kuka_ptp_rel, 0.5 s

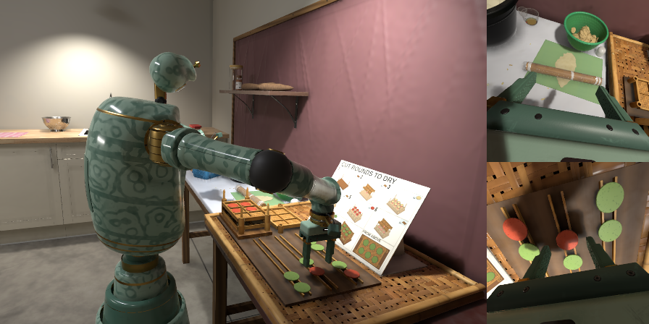R joints 96 62 -109 97 -118 82 102, 478 -374 85, -1 0 -100, -100 0 1, 66. L joints 39 97 -52 135 38 -50 -90, 461 403 204, 77 4 -64, 5 -100 -1, 110. Torso joints 291. Base. Camera -45 -1102 563, 35 91 -21, 93 -35 3

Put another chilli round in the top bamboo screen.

R: PTP_REL {A1 -1.44, A2 -1.39, A3 -2.43, A4 -1.90, A5 1.14, A6 -4.71, A7 1.64}
L: PTP_REL {A1 0.13, A2 0.33, A3 0.13, A4 0.24, A5 0.23, A6 0.03, A7 0.01}
SET_torso({t1 -1.5})
